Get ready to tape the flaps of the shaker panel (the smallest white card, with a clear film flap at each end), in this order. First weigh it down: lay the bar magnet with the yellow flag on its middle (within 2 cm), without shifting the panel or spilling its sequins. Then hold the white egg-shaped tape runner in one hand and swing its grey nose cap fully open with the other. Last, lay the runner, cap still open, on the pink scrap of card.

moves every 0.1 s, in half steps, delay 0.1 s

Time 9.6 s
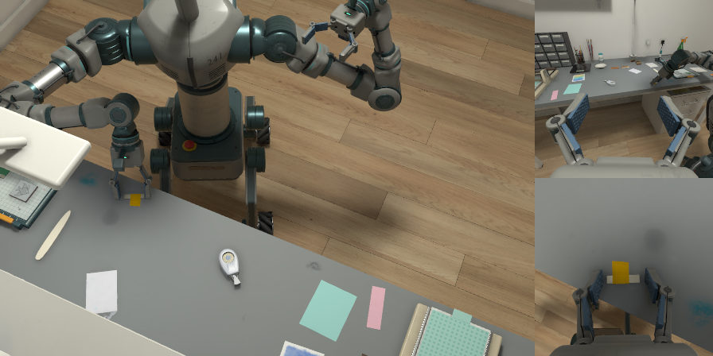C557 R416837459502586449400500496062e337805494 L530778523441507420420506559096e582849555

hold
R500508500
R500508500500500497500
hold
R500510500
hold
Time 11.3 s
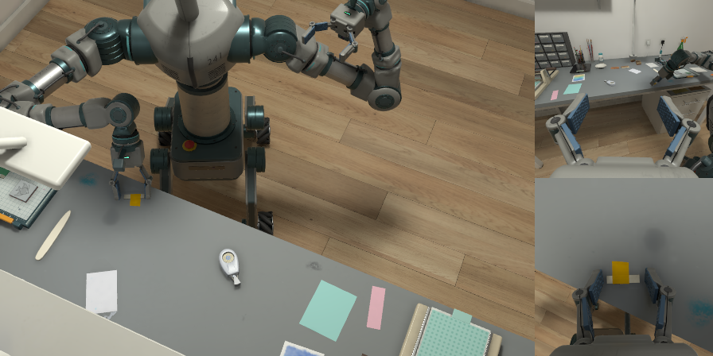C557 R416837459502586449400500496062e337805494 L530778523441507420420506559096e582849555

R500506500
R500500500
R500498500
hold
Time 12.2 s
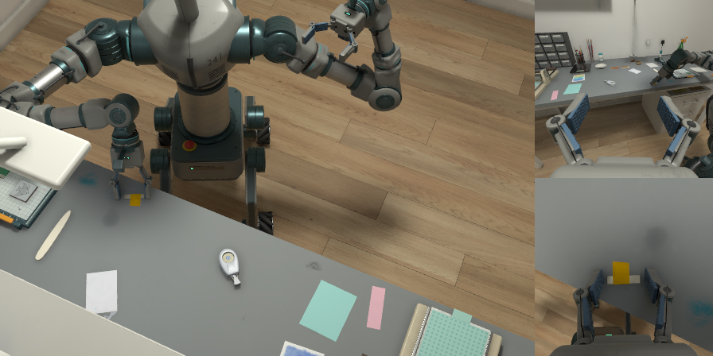C557 R416837458502586449400500496060e337805494 L530777523441508420420506559096e582849555

R499502501501500499460
R499502501501500499490
R499502501500500500490
R499502501500498500490
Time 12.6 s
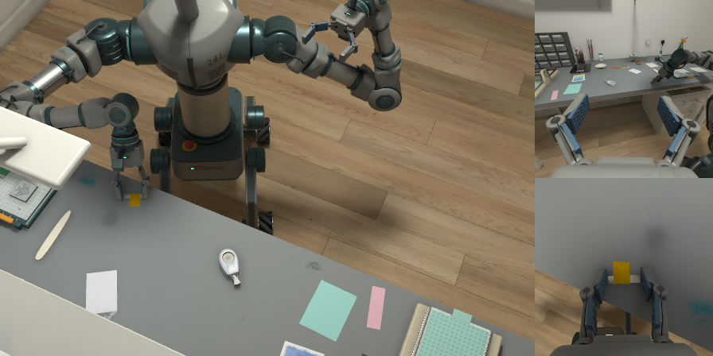C557 R416837458502586449400501497049e337805494 L530777523441507420420506559096e582849555

hold
R499502501501500499500
hold
hold
R499496499
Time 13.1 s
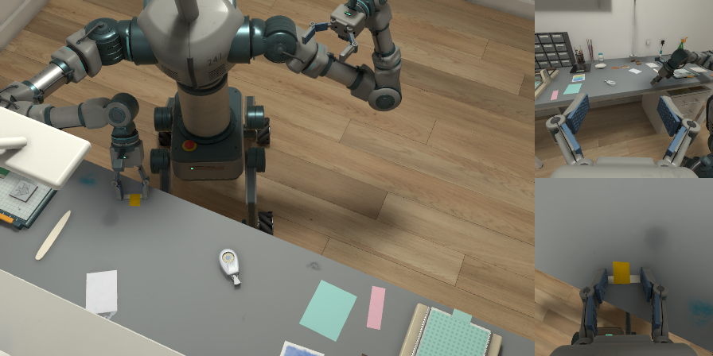C557 R416837458502586449400501496049e337805494 L530778523441508420420506559096e582849555

R497486492
R494466473
R490448457
R486446434
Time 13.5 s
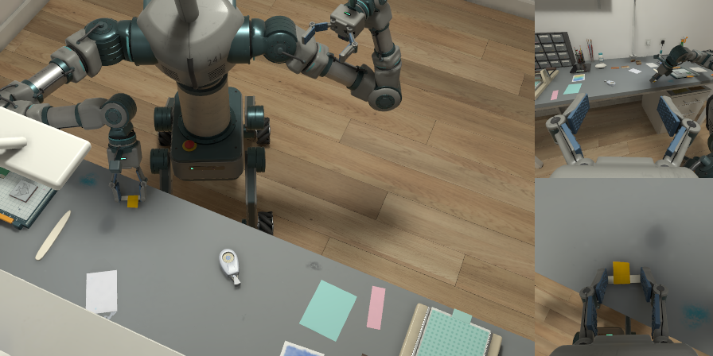C557 R416832454503587450400501496049e337804494 L530777523441508420420506559096e582849555

R482452412e512482492
R480464399497502500500e519486488
R480472396e526492483
R477484396494504500500e527498481
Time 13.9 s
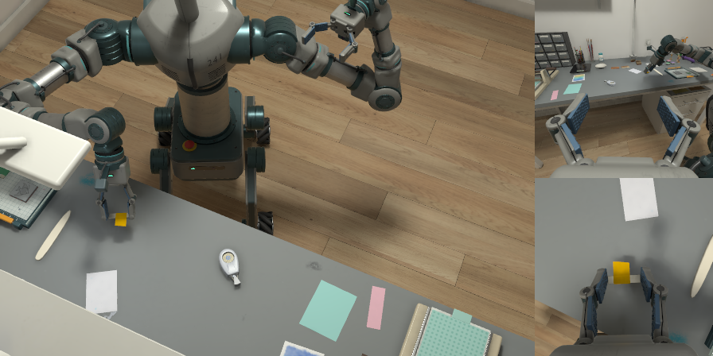C557 R412824435502587451400501497049e340800492 L530777523441508420420506559096e582849555

R477492394
R477502394497504500500
R480508402497504500500
R483514420494504500500
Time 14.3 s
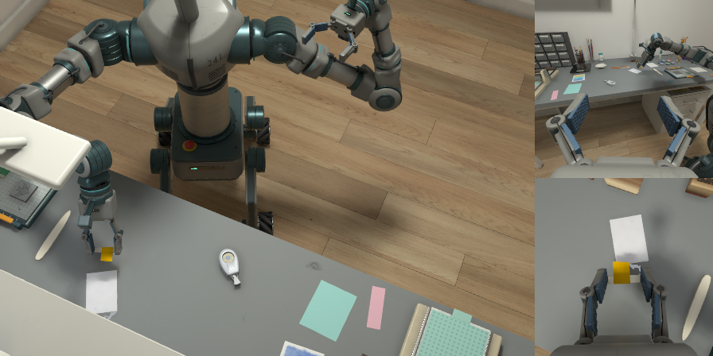C557 R408823411501587451400501499049e347799488 L530778523441508420420506559096e582849555

R485518441
R489516464
R495512482
hold
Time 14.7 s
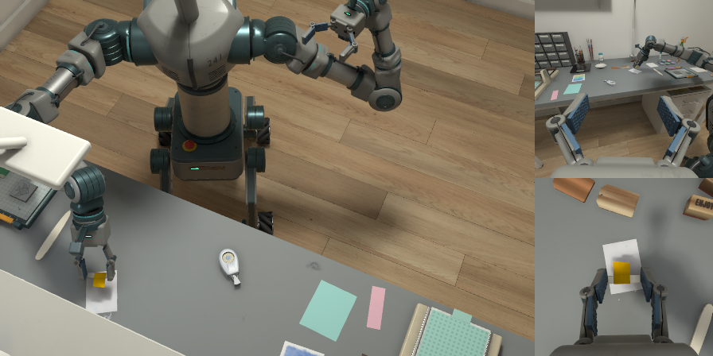C557 R405827400500586449400501501049e352801485 L530778523441508420420506559096e582849555

hold
hold
R497506497
R498516493
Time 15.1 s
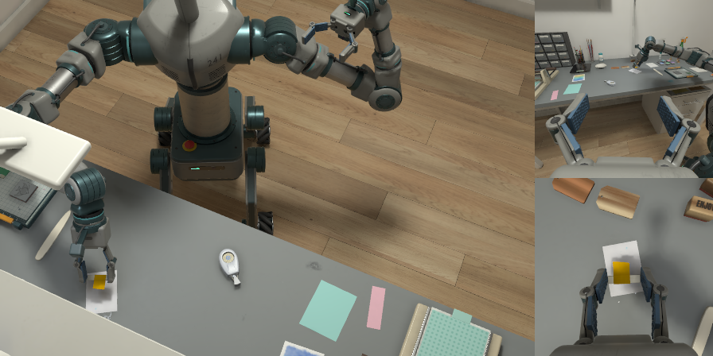C557 R405828399500586448400501501049e352802485 L530777523441508420420506559096e582849555

R498526490
R498530487
R497526492
R497518497
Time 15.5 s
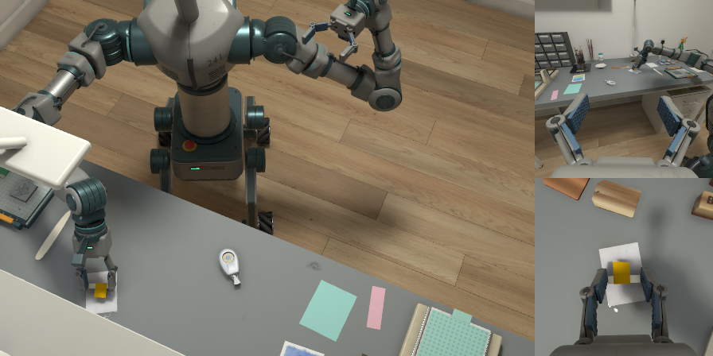C557 R405834397500586449400500501049e353804484 L530778523441508420420506559096e582849555

R499512501
R499506501
R499502501
R499498501500500500513
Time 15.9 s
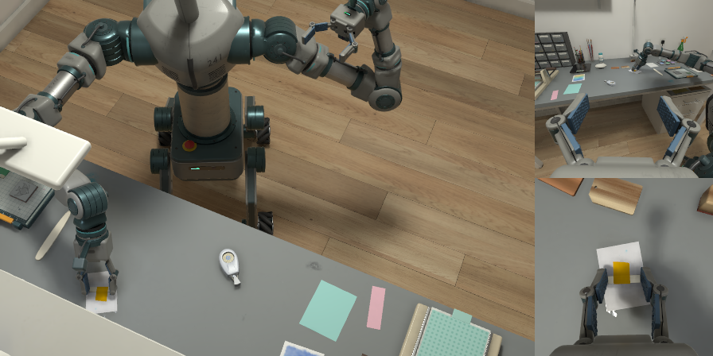C557 R405837396500586448400501501049e353806484 L530778523441508420420506559096e582849555

hold
hold
hold
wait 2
R497490506
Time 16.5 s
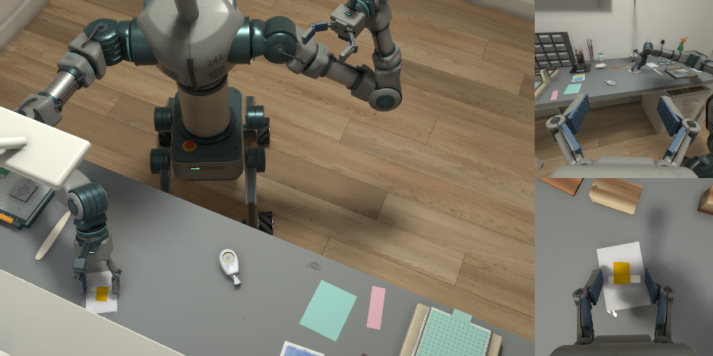C557 R405837396500586449400500501062e353806484 L530778523441508420420506559096e582849555

R498478509500498500500
R498456517500492500500
R499438531500484500500
R496426553500478500500
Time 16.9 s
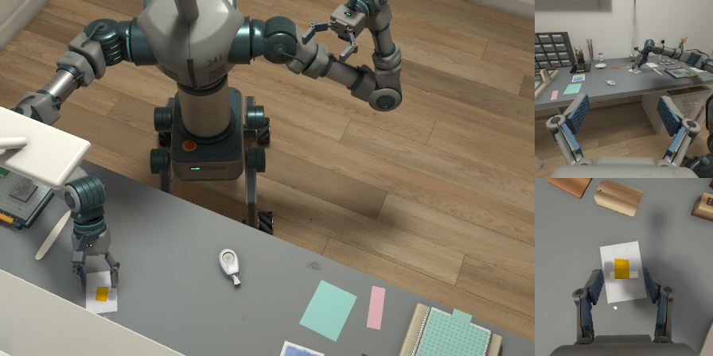C557 R405831399502586449400500496062e352804485 L530778523441508420420506560096e582849555

R494424573500474500503
R494432588500472500503e454474531
R493444598501472501503
R493456604503476500500
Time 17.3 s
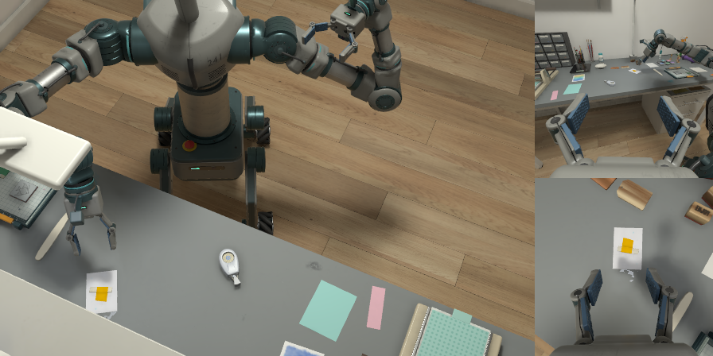C557 R404816414511585449403500478065e343799491 L530777523441507420420506560096e582849555

R495470608503480500500
R492482608
R492490605503496500504
R494500591
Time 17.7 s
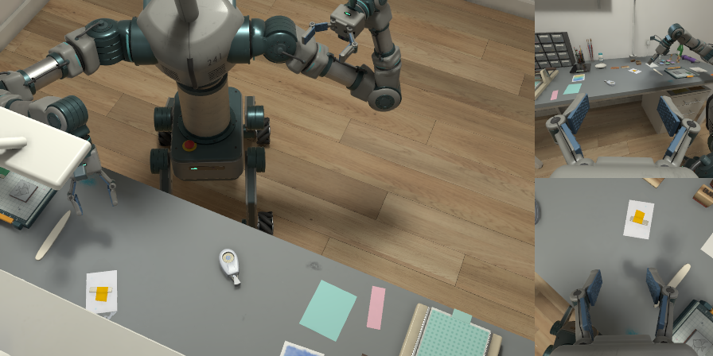C557 R403810437517585451406499467068e332797499 L530778523441508420420506560096e582849555

R496508571
R497512546
R497508524
R499502510
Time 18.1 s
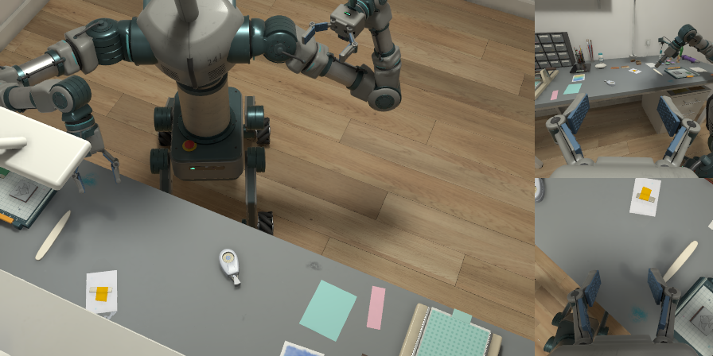C557 R402812450517586451406500466070e326798505 L530778523441508420420506560096e582849555

R499500504
hold
hold
hold
B503505500
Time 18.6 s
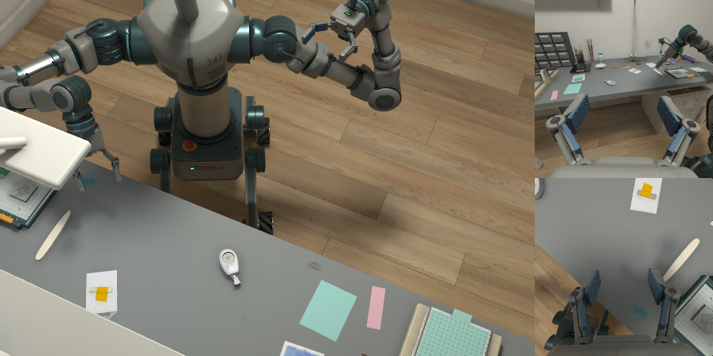C557 R402812451517586452406500466070e326798505 L530778523441508420420506559096e582849555

B507515500
B512526500
B517535500
B521543500
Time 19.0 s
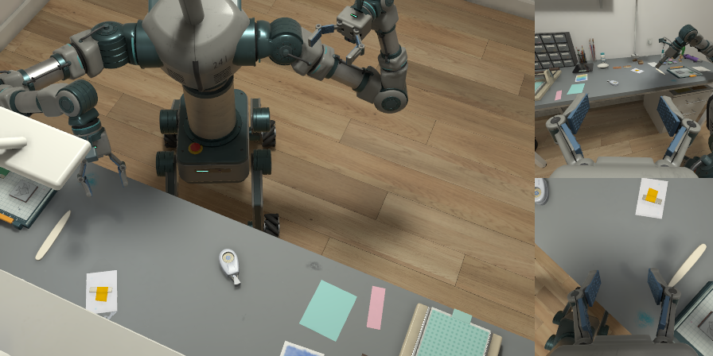C557 R409813447518586452406501466070e332798503 L536777519441508420420507559096e587849553

B524550500
B527555500
B528557500
B529558500
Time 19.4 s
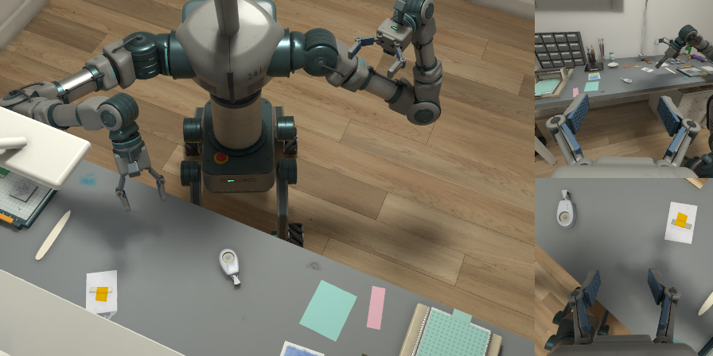C557 R433812437517586452406500466070e354798493 L561777509441508420420506559096e608850543

B529558500
B528557500
B525553500
B522546501
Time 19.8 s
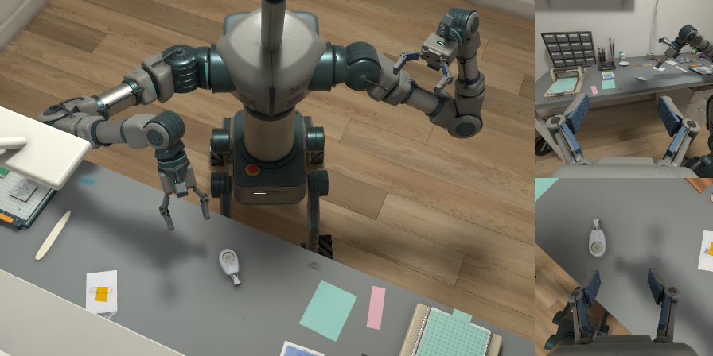C557 R458813425517586452406500466070e379798482 L586778497441508420420506559096e635849531

B519539501
B515530500
B510520500
B505510500
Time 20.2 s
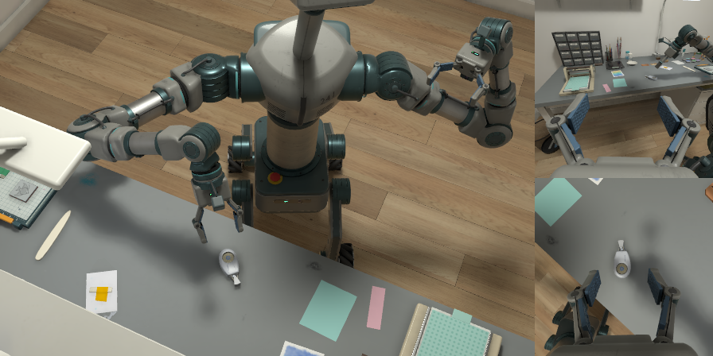C557 R475812418517586452406499466070e396799474 L603778491441508420420506560096e652849524

hold
hold
hold
hold
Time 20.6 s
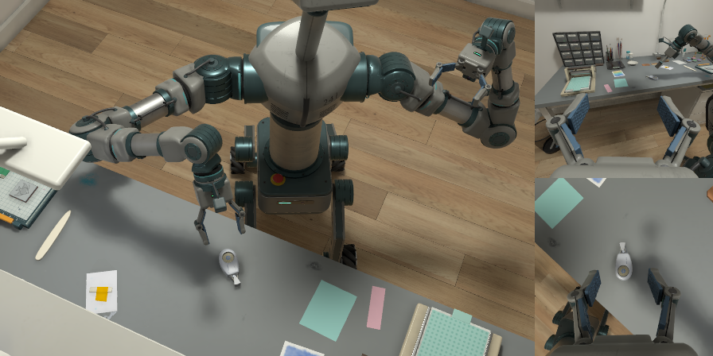C557 R475813418517586452406500466070e398799473 L602777490441508420420506559096e655848523

hold
hold
hold
hold
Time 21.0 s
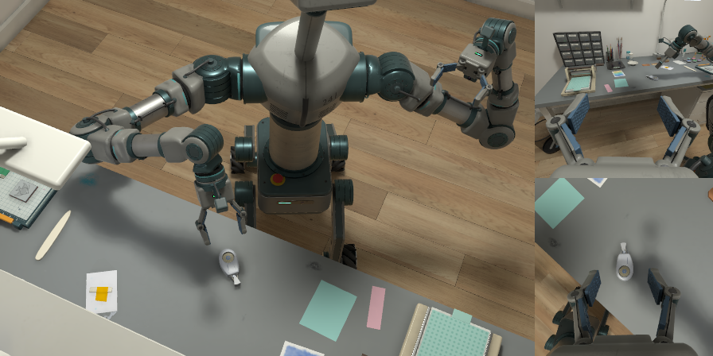C557 R476812418517586452406500466070e399798473 L603778490441507420420506559096e655849523

hold
R500512500500500500497
R500530497500500500490
R500558492
R501578487499500499500
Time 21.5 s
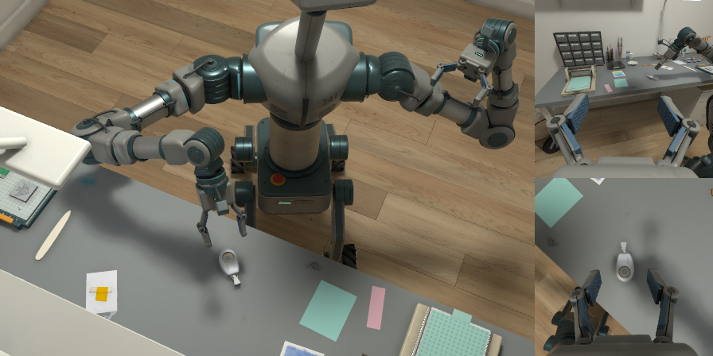C557 R476816417517586452406500466062e399800473 L603778490441508420420506559096e655849523

R501574490
R501558493
R500540497
R499528499
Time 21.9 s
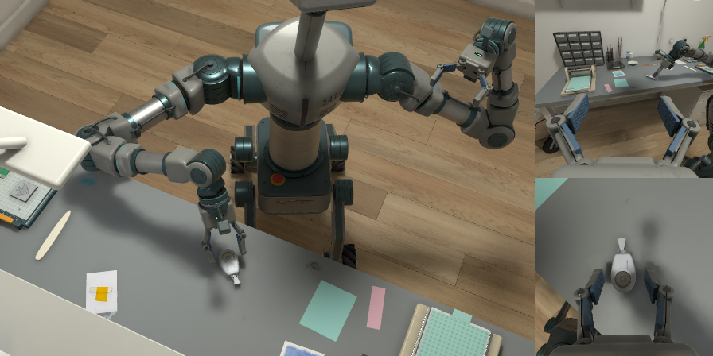C557 R476832415517586452406500466060e397807473 L603778490441508420420506559096e655849523

R497518500
R497508500
R499502501
hold
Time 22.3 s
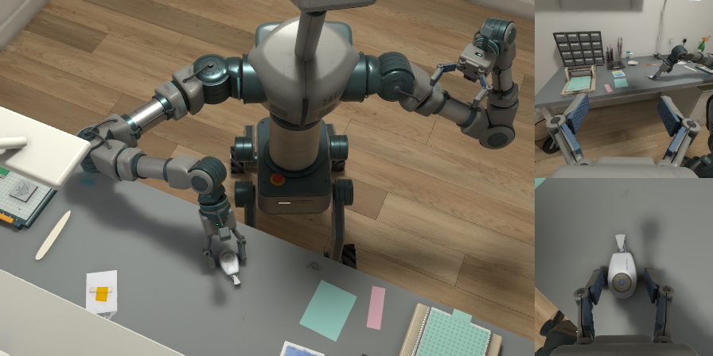C557 R476836414517586451406500466060e397810474 L603778490441508420420506559096e655849523

hold
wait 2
R499496501500500500460
R499496501500500500460
R499496501500500500460
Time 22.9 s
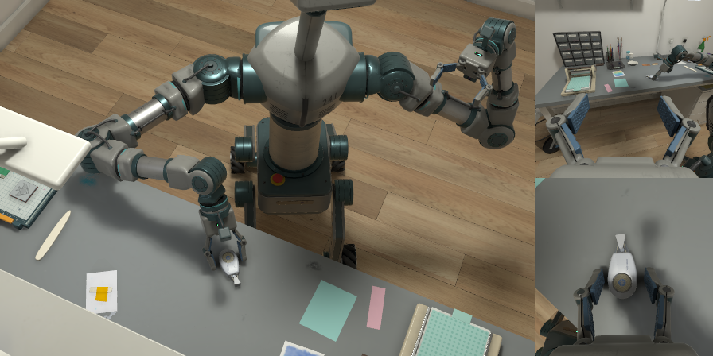C557 R476837414517586452406500466060e397810474 L603778490441508420420506559096e655849523

R499498501500500500460
R499498501500500500490
R499498501500500500490
R499498501500500500490
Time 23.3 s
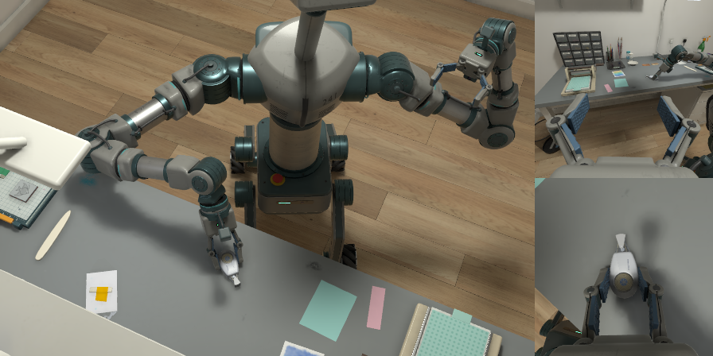C557 R476837414517586452406500466041e397810474 L603778490441508420420506559096e655849523

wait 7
R500498503
hold
hold
hold
L499500489497504500500
R500494500501498499500 L497502470494508497494
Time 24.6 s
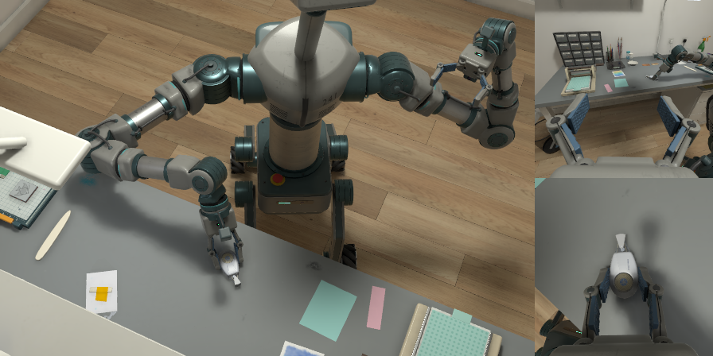C557 R477836414517586452406500466041e397810474 L603778490441507420420506560096e655849523

R500486500501494496500 L492508442487514496500
R501478501501492496500 L484514419481518494491
R506466500504488493500e500486500 L472518408478524494500
R510454498507480490500 L462518407476526494496
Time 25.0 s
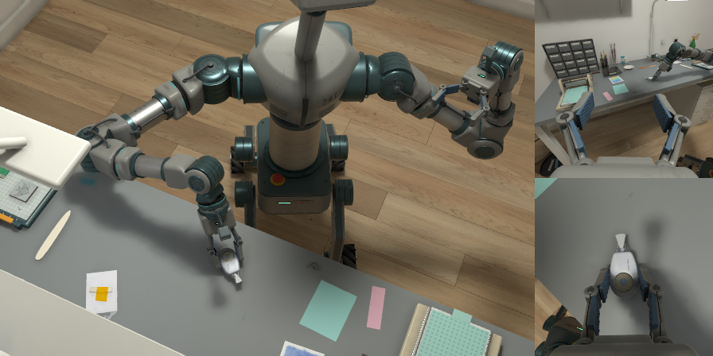C557 R477834414521586454408503462041e397809474 L601780475431502427428515568085e650856519

R514444499506474487500 L455518412474526493500
R518442498509470484500 L449516416474526493496
R522442496509470484500 L445514424474526493500
R525446496509470484500 L441516428474526493496
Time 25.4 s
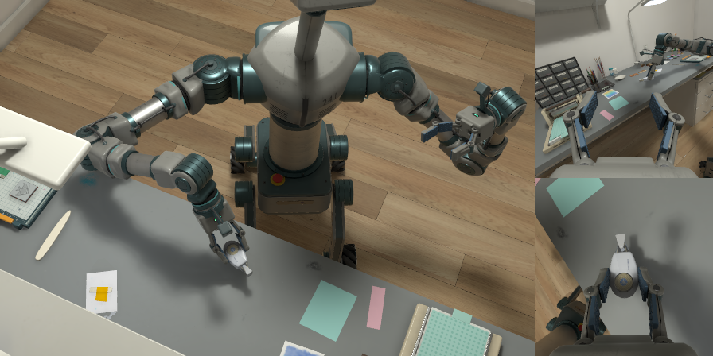C557 R481822413538586466418515445041e397806473 L591785456417494444445532577077e642863510

R528448496508468483500 L440514433474526493500e452512433
R528448496509468481500 L438514434474528493496e448508426
R529448494510470482500 L437514438477528493500e446502428
R531448495509470484500 L434514441477528493497
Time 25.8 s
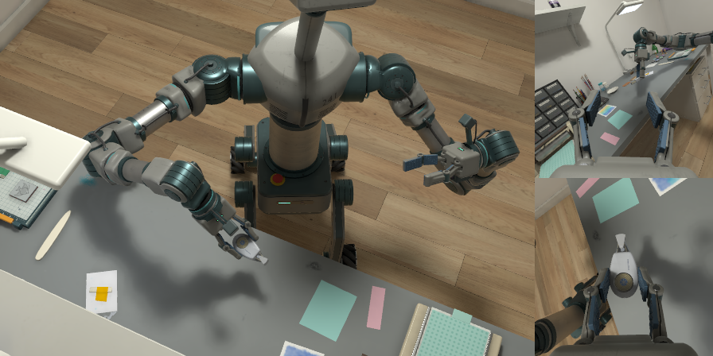C557 R487812412555582483436529429041e402805468 L578788442407490465464549579068e632866496

R528450496508472485500 L433512443474526493500
R525454496506476487500 L432512444474526493496
R521460497505480488500 L430512446475528491500
R517468499504484493500 L429510447475528491496
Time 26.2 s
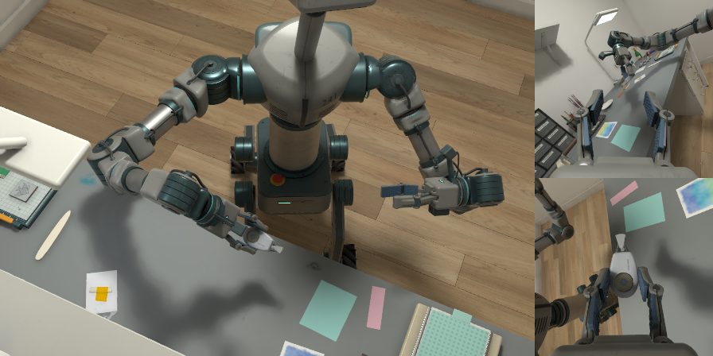C557 R493802410565576500455539420041e410803461 L563792429401490487484565574061e620864481

R511476499504490496500 L428510449475526491500
R507482501503496497500 L426512450475526491495
R503490503500498497500 L422512449474526493500
L416510449474526493496
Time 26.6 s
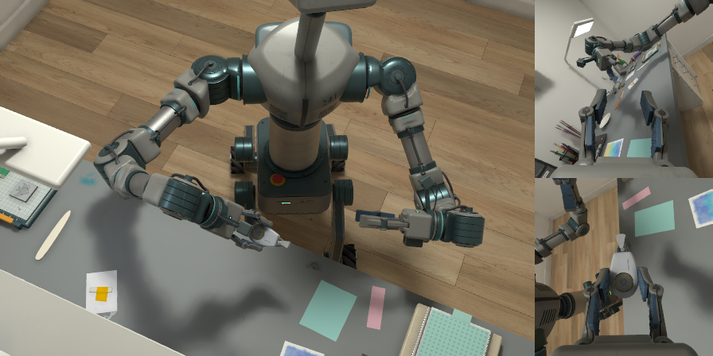C557 R495798410568573506461542418041e415801458 L548795417401495510503578562051e608857467

L414510450475526491500
L411510450475526491496
L417508458480524493500
L425506467481518494500
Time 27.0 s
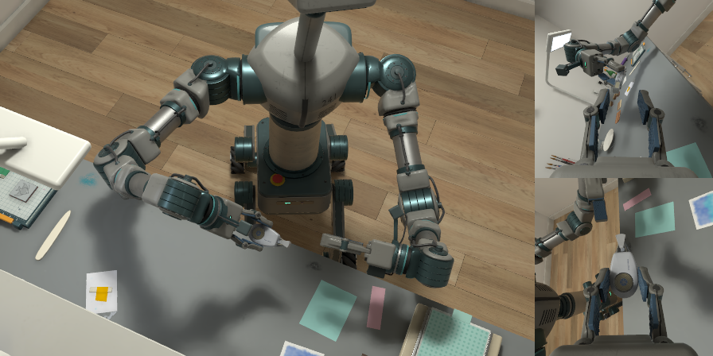C557 R495798410568573506462542418041e415802458 L529798405405504530518587545043e593843455

R500496503 L442504478486512495500
L461500487490508496500
L477498493494504497500
L489496498496502499497
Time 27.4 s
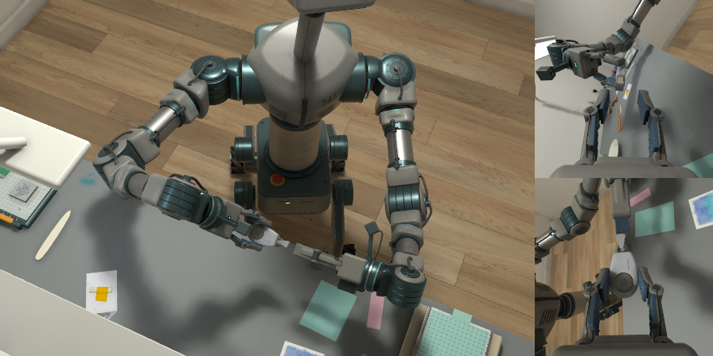C557 R495798410568573506462542418041e415802458 L517799400409510539525590535043e583831449

hold
hold
L502498504
hold
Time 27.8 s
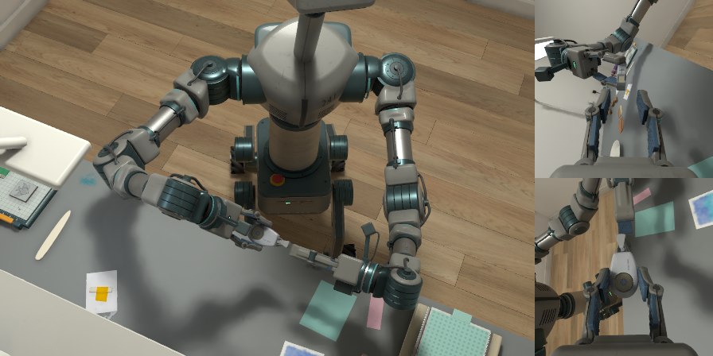C557 R495798410568573506462542418041e415802458 L516799400409511540525591534040e581828449

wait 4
R504496504 L504494504
L506494505
L505494507
hold
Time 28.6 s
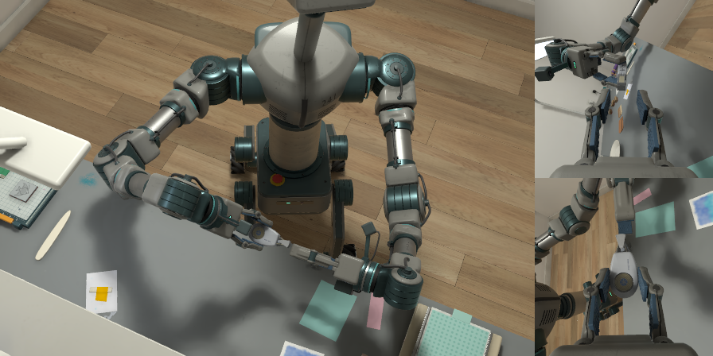C557 R495798410568573506462542418041e415802458 L517799400409511540525591534040e581829449

hold
L495494506
L488492508500498500491
L482494511
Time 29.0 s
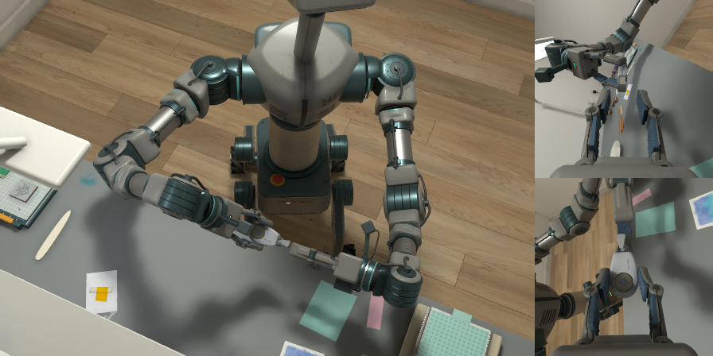C557 R495798410568573506462542418041e415802458 L516799401409511539525591534040e581829449

L482496511500498497491
L486496509500498497500
L492496509
R503496503 L497498506
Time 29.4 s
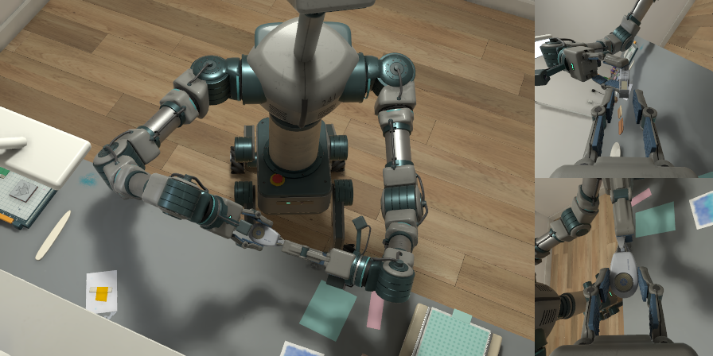C557 R495798410568573506462542418041e415802458 L512798402408512538526590534028e580830449

hold
L501496501500500500497
hold
L502496504
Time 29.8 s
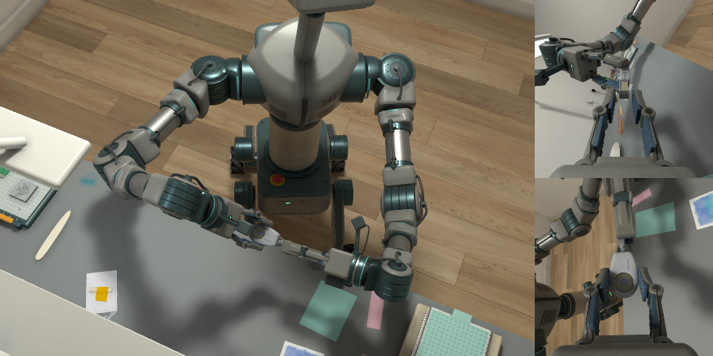C557 R495798410568573506462542418041e415802458 L512798402408512538526590534025e580830449

L502498504499500501485
hold
hold
hold
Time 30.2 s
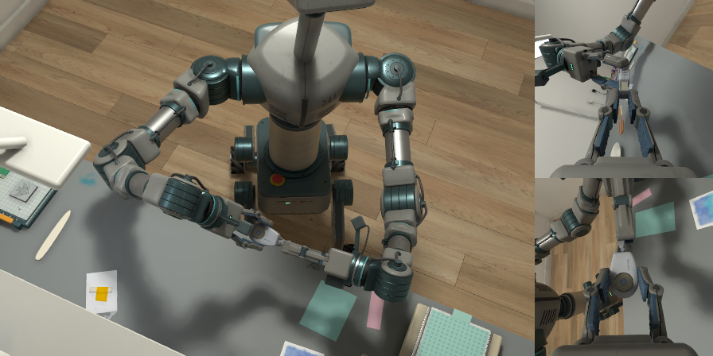C557 R495798410568573506462542418041e415802458 L512799402408512538526591534013e580831449

hold
L502496504500500500496
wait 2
L503496505499494499500
L503496505498488496500e504516504
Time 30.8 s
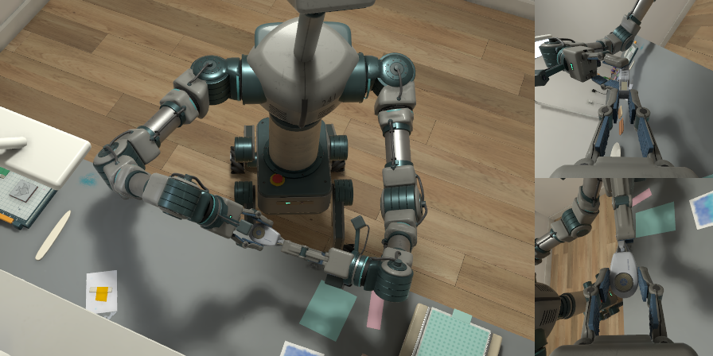C557 R495798410568573506462542418041e415801458 L512798402408512538526591534013e580831449

R503496503500502503500 L505494507494478492500
L506492508491470489500
R504496504500504503500 L506492511489468488500
L506494511491468489500
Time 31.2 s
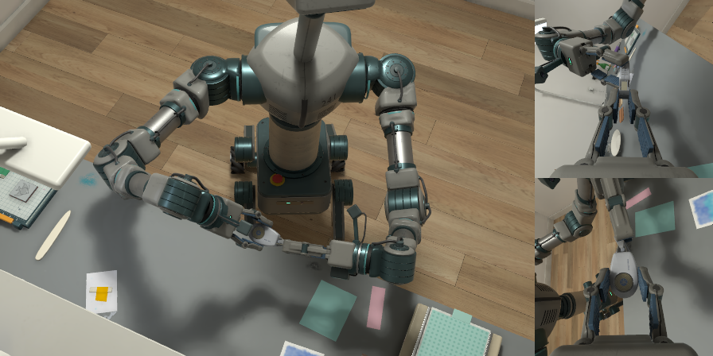C557 R495797410568573506461542418041e415801458 L512798403404519521526590534013e585836451

R503496503500504503500 L505494510491468489500
R503496503501506501500 L503494508491470486500
R502496504501506501500 L502492510491468486500
R502496504500506503500 L502494513489468488500e519506506
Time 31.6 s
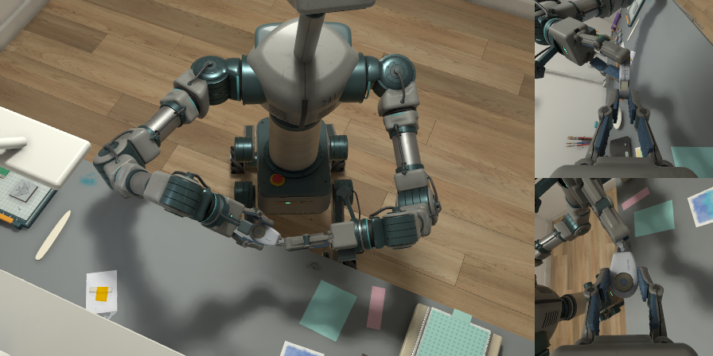C557 R496797410567574505458543420041e415801458 L513797405404529495525590534013e592840453

R504496504500506503500 L503494511489468488500e514504505
R503496503500506503500 L502494510491468486500e511498502
R503496503500506503500 L499494510491468486500
L499496510492470488500
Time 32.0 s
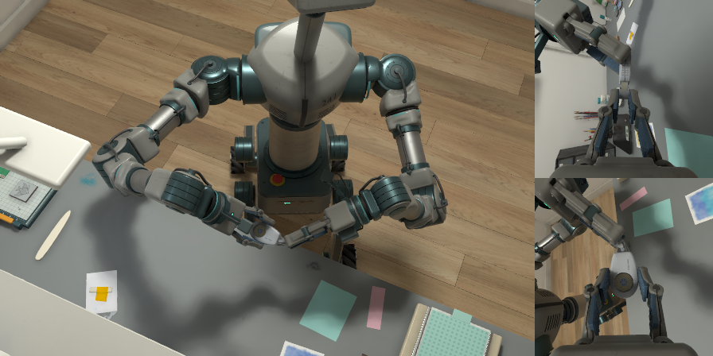C557 R496797411566575503455543422041e415800458 L513796406413536468525591534013e596840454

R503496503501504501500 L499496510492470488500
R503496503501506501500 L498496511491468486500
R502496504500506503500 L498494511491468486500
R502496504500506503500 L498494511491468486500
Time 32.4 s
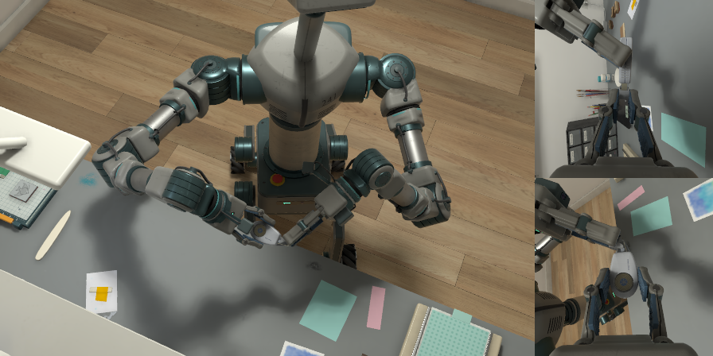C557 R496797411565576502452543424041e414800459 L513796408427541445525590535013e597836453

R503496503 L496496510491468486500e478480488
R503496503501504501500 L496496510491468486500e472480489
L496496510491468486500e478468488
R503496503499502501500 L496494510489470488500e492450488
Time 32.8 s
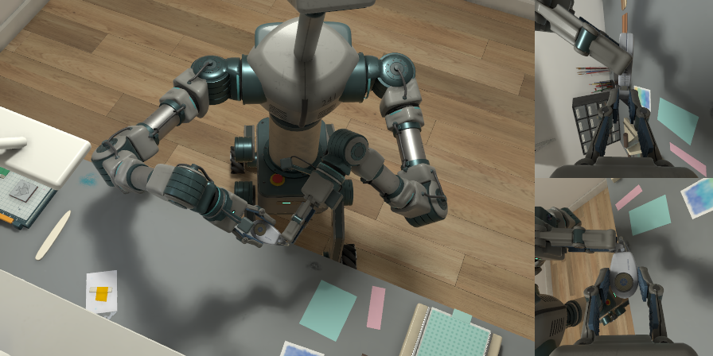C557 R496797411564577501449543426041e414799459 L512796410449543426525590535013e593830451

L498496509492478491500e501454490
L497496506497486495500e503468494
R506496500500504500500 L499496504
R504496501
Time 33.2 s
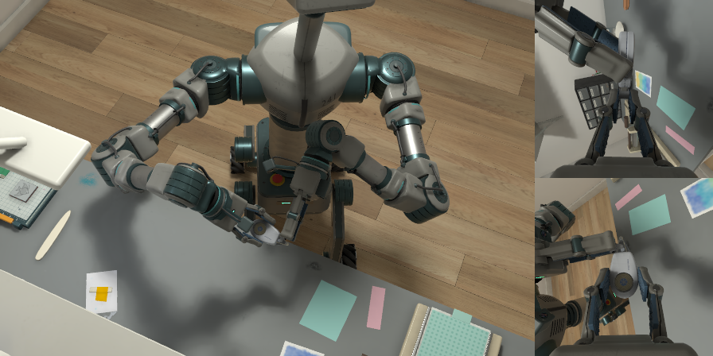C557 R496797412564577500449543425041e414799459 L511796410466541415525591534013e591821448

R504498501500502500500 L500498506500502500500
hold
L499498504500502500521
hold
